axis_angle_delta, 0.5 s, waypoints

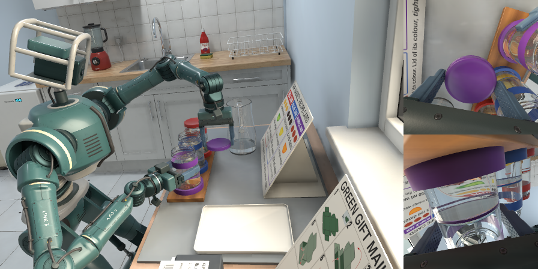R 416 -12 110, 62 79 0, -79 62 0, 88. L 522 65 153, 0 0 -100, -100 -1 0, 86. Base. Camera 670 -970 637, -18 90 -39, 98 14 -12

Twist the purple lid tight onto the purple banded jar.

right position: 0.0 0.0 0.0; rotation: -0.60 0.13 -0.79 0.1; gripper: 7.8
left position: -7.7 -5.4 6.7; rotation: 0.08 -1.00 0.01 3.8; gripper: 7.6
base: 0.0 0.0 0.0
